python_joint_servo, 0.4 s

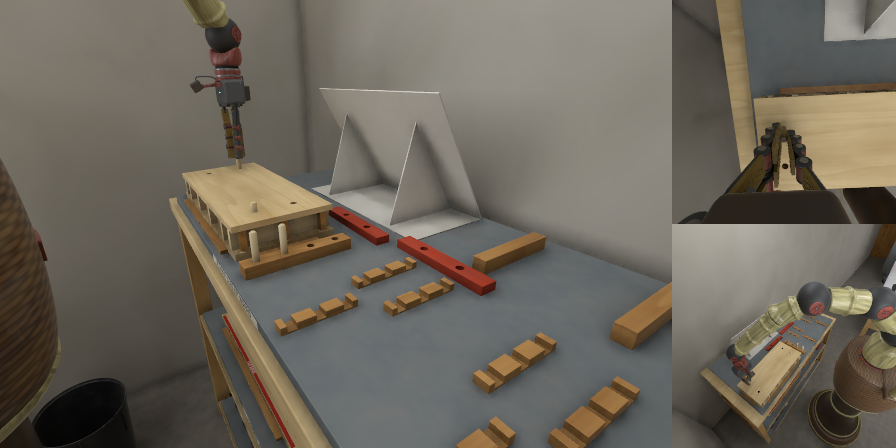R joints -26 49 24 62 1 45 39, 677 316 134, -2 0 -100, -24 -97 0, 8. Torso joints 414. Base. Camera 184 -571 321, 64 67 -38, 71 -70 -3
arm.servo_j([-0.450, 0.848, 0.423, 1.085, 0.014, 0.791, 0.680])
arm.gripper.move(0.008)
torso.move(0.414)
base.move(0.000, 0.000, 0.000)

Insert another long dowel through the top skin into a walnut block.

arm.servo_j([-0.449, 0.877, 0.430, 1.070, 0.013, 0.768, 0.679])
arm.gripper.move(0.000)
